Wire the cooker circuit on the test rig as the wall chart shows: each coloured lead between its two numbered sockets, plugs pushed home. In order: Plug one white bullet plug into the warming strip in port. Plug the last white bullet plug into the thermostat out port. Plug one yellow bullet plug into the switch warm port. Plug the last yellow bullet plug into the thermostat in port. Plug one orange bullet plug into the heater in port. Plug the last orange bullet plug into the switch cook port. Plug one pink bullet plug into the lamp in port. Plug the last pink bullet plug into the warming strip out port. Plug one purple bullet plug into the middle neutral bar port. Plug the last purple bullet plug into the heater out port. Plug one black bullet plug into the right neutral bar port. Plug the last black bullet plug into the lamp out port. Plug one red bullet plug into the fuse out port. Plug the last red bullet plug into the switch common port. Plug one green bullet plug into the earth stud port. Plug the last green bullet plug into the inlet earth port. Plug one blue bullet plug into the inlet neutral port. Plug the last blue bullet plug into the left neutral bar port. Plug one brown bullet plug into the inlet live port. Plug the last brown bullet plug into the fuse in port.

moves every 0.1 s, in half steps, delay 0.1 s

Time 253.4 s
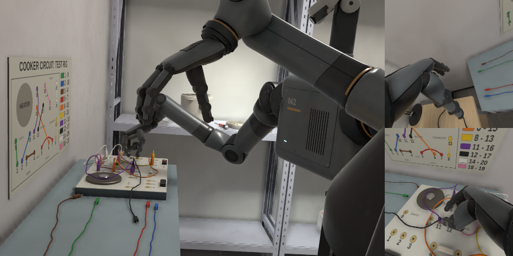C511 R456593609510583445401513501006t517531624i525563625m506544575r487540566e551581602 L498527421500600501594500535096t517513622i529394623m506393625r482393621e588523382

R516484379
R518496377502498500500
R516506377
R516510377500498500500
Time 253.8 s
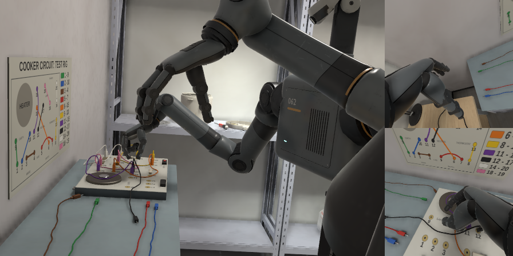C511 R460590582511584447401513500006t517531624i525563625m506544575r487540566e556587595 L498528421500600501594500535096t517513622i529394623m506393625r482393621e588523382

R518514377500498498500
R518516379500498498500
R516520379502496500500
R516524379
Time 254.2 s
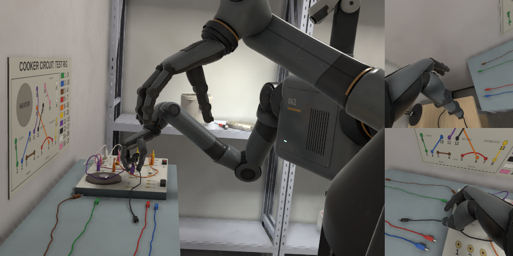C511 R464593556512584448401514499006t517531624i525563625m506544575r487540566e560593588 L498528421500600501594500535096t517513622i529394623m506393625r482393621e588523382

R516532383
R517540391500498498500
R516548407
R511550430
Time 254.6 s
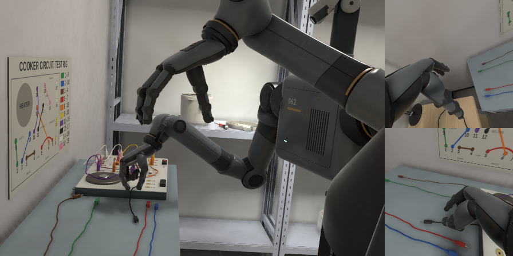C511 R468601531514585449401515498006t517531624i525563625m506544575r487540566e563596580 L498528421500600501594500535096t517513622i529394623m506393625r482393621e588523382

R508550456500500500500
R505546477
R503528492
hold
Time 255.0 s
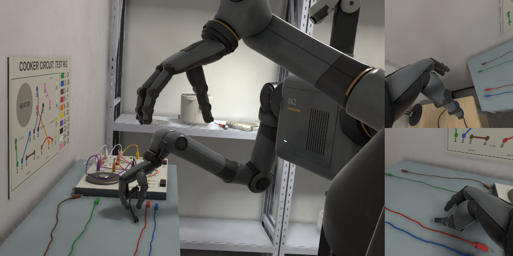C511 R469611523514585449401515498006t517531624i525563625m506544575r487540566e567598575 L498528421500600501594500535096t517513622i529394623m506393625r482393621e588523382

hold
R500500500
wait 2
R503510495
R509520491502498500500
R511522488
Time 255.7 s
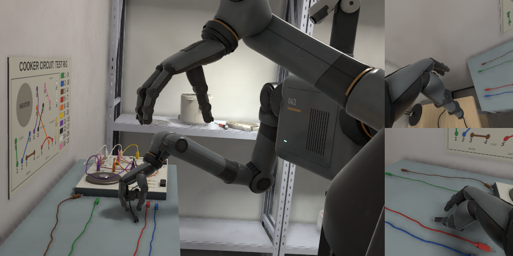C511 R469612522514585449401515498006t517531624i525563625m506544575r487540566e568598575 L498528421500600501594500535096t517513622i529394623m506393625r482393621e588523382

R509520489
R505516493
R504514497
hold
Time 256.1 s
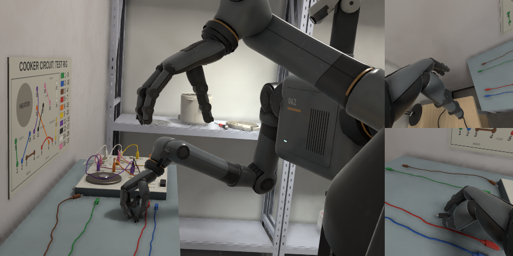C511 R471616520515585450401515497006t517531624i525563625m506544575r487540566e570598574 L498528421500600501594500535096t517513622i529394623m506393625r482393621e588523382

hold
hold
R500506500t500503500i500498500
Rt500505500i500496500
hold
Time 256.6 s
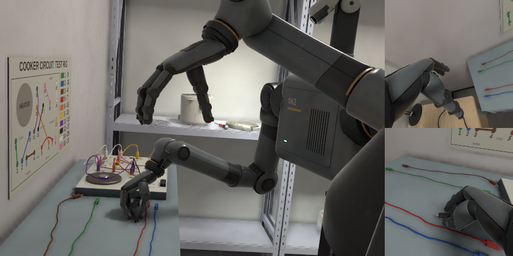C511 R471617520514585449401514497005t517531624i525562625m506544575r487540566e570599574 L498528421500600501594500535096t517513622i529394623m506393625r482393621e588523382

Rt500505500i500495500
Rt500504500i500495500
Rt500501500
Rt500508497i499491496m500500499r500500499
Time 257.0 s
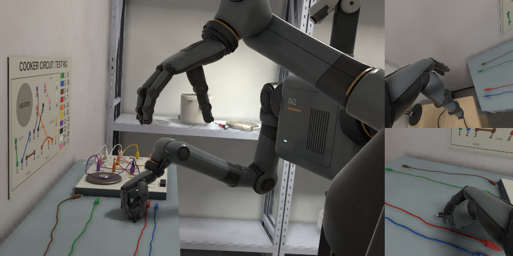C511 R471616520514585449401514497000t517535624i525560625m506544575r487540566e570599574 L498528421500600501594500535096t517513622i529394623m506393625r482393621e588523382

Rt502517493i499483492m500500497r500500497
Rt503523490i498478489
Rm500500497r500500497
Rm500500497r500500497
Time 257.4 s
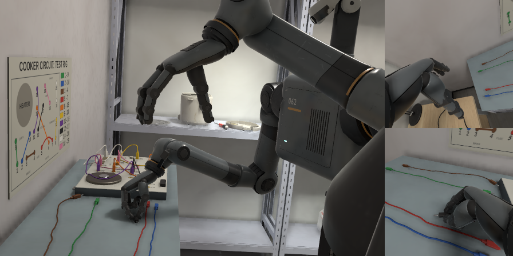C511 R471617520514585449401515497000t517537623i524557624m506544572r487540564e570599574 L498527421500600501594500535096t517513622i529394623m506393625r482393621e588523382

R498506502m500500497r500500497
Rm500500497r500500497
hold
Rm500500497r500501497
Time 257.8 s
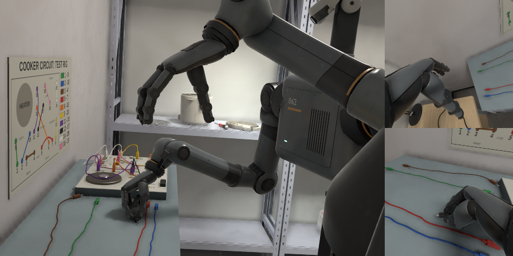C511 R471616520515585449401515497000t516538623i524557624m506544568r487540560e570599574 L498527420500600501594500535096t517513622i529394623m506393625r482393621e588523382

R499502504
R497480506m500500497
R496454513r500501499
R492428529503496506500t506514495i499485494m500501498
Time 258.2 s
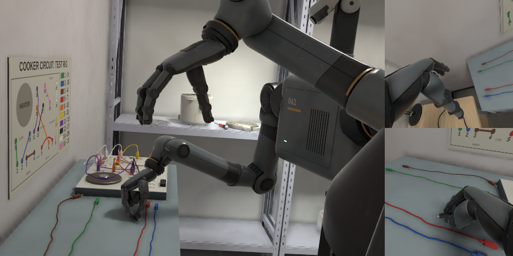C511 R471614521515585450401515497000t514538622i524557624m506544565r487541557e569598575 L498528421500600501594500535096t517513622i529394623m506393625r482393621e588523382

R487420550506490511500t505508498i499491497r500501499
R477420572510486517500t505508498r500501499e469486537
R472426589515482522500
R469438599520480526500t504509497
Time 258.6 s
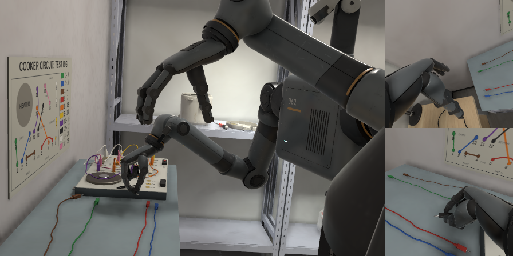C511 R467597533509589456401505490000t516537623i524558625m506545564r486543556e564596580 L498528421500600501594500535096t517513622i529394623m506393625r482393621e588523382

R467452601520480528500t504511497i499489496
R468464603522482527500t504513496i499487495
R470472605524482527500t504515495i499485494
R468476607524482527500t504517493i499483492
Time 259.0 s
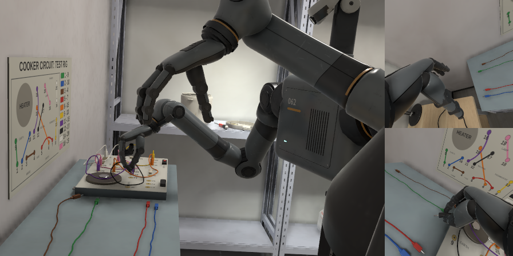C511 R459588556495596471404488475000t516537623i524558625m506545564r486543556e560591591 L498527421500600501594500535096t517513622i529394623m506393625r482393621e588523382

R468482607526484527500t504519492i498481491
R468488605528484526500t505521491i498479490
R470492605530484526500
R468494605532486526500e505482524
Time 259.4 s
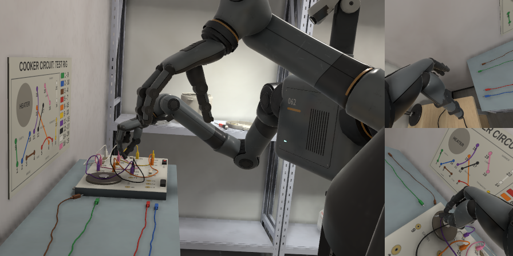C511 R451585580479597488412476459000t515538623i524557624m506545564r486543556e561585601 L498528421500600501594500535096t517513622i529394623m506393625r482393621e588523382

R470500605532486526500e503484520
R470506605532488526500
R470510605533488524500
R470520603535490521500
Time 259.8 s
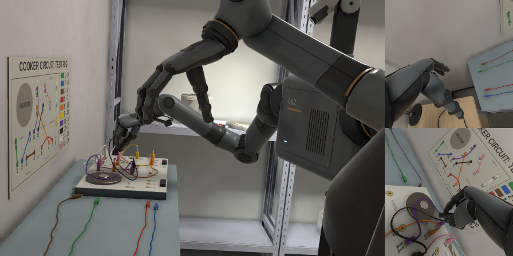C511 R444585603460591507422471444000t515538623i524557624m506545564r486543556e561581606 L498528421500600501594500535096t517513622i529394623m506393625r482393621e588523382

R472532595535490521500
R478548574533492518500
R485558553526494515500
R494556527515498508500
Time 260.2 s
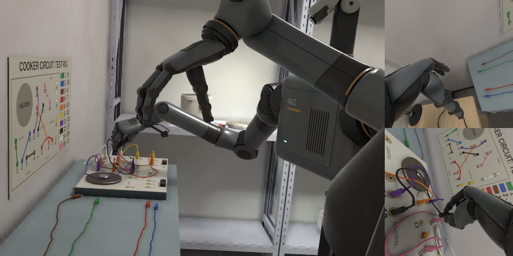C511 R437593622447581525430475433000t515538623i524557624m506545564r486543556e561578608 L498527421500600501594500535096t517513622i529394623m506393625r482393621e588523382

R497544508506500503500
R500524500t507518494i499482492
R500510498t506511497i499488496
Rt506509498i499491497
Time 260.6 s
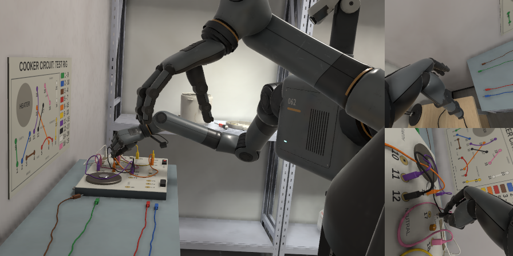C511 R436600625444578529431476431000t516538623i524557624m506545564r486543556e562580607 L498528421500600501594500535096t517513622i529394623m506393625r482393621e588523382

R500500500t505509497
Ri499490496
Rt502510497
hold
